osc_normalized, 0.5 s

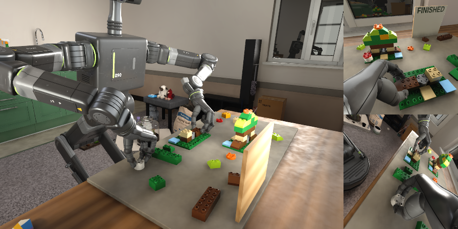R 445 -272 776, 0 0 -100, 1 100 0, 24, tips 15 26 124, 24 64 125, 6 65 125, -10 43 56, -22 42 51. L 459 59 777, 3 -57 -82, -100 -3 -2, 25, tips 16 -27 124, 24 -67 125, 7 -67 124, -10 -42 56, -22 -42 51. Base. Camera 880 -691 1117, -57 76 -31, 80 60 1

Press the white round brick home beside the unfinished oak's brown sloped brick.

[0.008, 0.000, -0.005, 0.000, 0.000, 0.000, 0.82, 0.000, 0.007, -0.007, 0.003, -0.005, -0.006, -0.002, 0.000, -0.006, 0.000, 0.000, 0.000, 0.000, 0.000, 0.000, 0.009, -0.011, 0.109, 0.000, 0.000, 0.000, 0.33, -0.013, 0.183, 0.051, 0.013, -0.101, 0.020, 0.004, -0.087, 0.020, 0.001, 0.007, 0.000, 0.000, 0.000, 0.000, 0.000, 0.000, 0.000]
